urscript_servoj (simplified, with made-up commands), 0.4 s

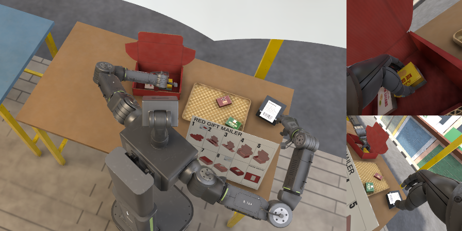R joints 66 70 -48 99 111 -65 -31, 522 -282 1152, 15 21 -97, 55 79 25, 37, tips 12 14 104, 18 64 106, 3 64 105, -11 63 102, -23 66 92. L joints 35 68 -66 110 22 -66 98, 470 365 837, 5 -5 -100, -77 -64 0, 47, tips 12 -10 105, 18 -69 105, 4 -70 105, -10 -70 102, -23 -69 91. Torso joints 770. Base. Camera -316 -361 2533, 35 29 -89, 70 -71 4
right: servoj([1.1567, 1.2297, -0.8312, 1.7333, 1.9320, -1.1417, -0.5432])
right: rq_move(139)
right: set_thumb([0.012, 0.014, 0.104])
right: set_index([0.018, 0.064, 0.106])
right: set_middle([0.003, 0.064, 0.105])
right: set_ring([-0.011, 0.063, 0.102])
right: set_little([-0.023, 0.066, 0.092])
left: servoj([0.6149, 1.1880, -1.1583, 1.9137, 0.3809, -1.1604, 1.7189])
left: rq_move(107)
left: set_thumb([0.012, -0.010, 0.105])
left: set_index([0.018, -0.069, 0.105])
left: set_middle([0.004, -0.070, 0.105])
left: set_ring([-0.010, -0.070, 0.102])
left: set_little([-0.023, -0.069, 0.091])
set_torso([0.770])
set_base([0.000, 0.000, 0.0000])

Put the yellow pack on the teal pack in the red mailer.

right: rq_move(138)
right: set_thumb([0.013, 0.015, 0.104])
right: set_middle([0.003, 0.065, 0.105])
left: rq_move(94)
left: set_thumb([0.013, -0.009, 0.104])
left: set_index([0.018, -0.071, 0.105])
left: set_middle([0.004, -0.071, 0.105])
left: set_ring([-0.010, -0.072, 0.102])
left: set_little([-0.023, -0.070, 0.091])
set_base([0.000, 0.000, 0.0002])
